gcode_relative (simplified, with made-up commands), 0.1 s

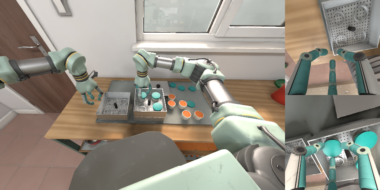R 529 -148 840, 0 0 -100, -88 -47 0, 49, tips 0 -33 146, 28 16 146, -28 16 146. L 526 142 878, -1 0 -100, 1 -100 0, 30, tips 0 23 147, 20 -12 147, -20 -11 146. Base. Camera 104 -23 1296, 66 -19 -73, -28 -96 0

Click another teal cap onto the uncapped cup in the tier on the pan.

T1 G91 G1 X-0.6 Y0.0 Z0.4 A0.0 B0.0 C0.0 S56.7
T2 G91 G1 X-0.6 Y0.0 Z0.4 A0.0 B0.0 C0.0 S30.5
